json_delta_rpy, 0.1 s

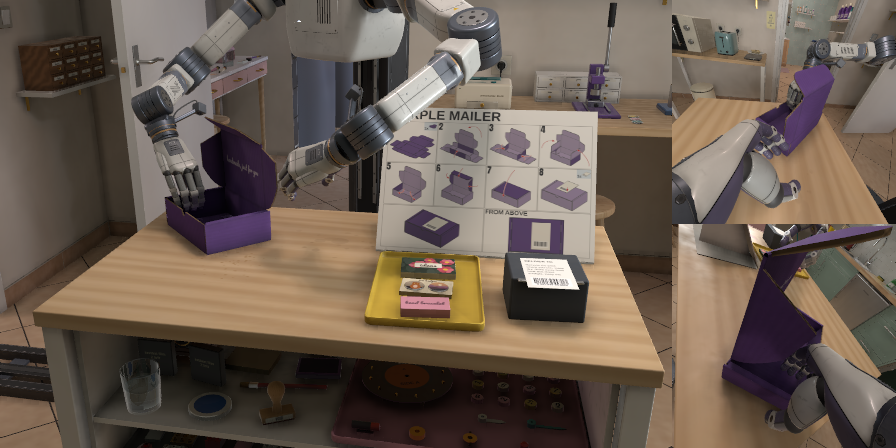R 543 26 57, -12 -5 -99, 20 98 -7, 62, tips 15 8 124, 21 86 125, 4 85 126, -12 86 122, -28 88 109. L 468 342 145, -48 -50 -72, -72 69 0, 47, tips 15 -16 124, 21 -78 125, 4 -78 125, -12 -79 122, -27 -80 109. Base. Camera 1351 1331 541, -65 -68 -34, -72 70 -1

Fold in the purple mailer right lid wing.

{"right": {"position": {"x": 0.3, "y": -0.2, "z": -9.1}, "rotation": {"roll": -0.2, "pitch": 0.0, "yaw": 0.0}}, "left": {"position": {"x": -1.8, "y": -0.2, "z": -0.8}, "rotation": {"roll": -0.2, "pitch": 0.5, "yaw": 0.5}}}
